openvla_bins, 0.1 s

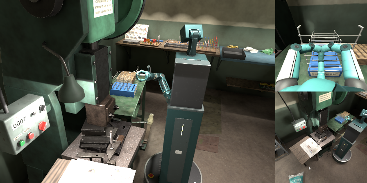R -16 -154 1863, -98 -7 17, 16 5 99, 1, tips 0 -7 137, 7 4 136, -9 5 136. Base. Camera 1754, 3 -88 -47

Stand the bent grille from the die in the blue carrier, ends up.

122 129 129 128 127 128 0 128 128 128 128 128 128 128 128 128 128 128 128
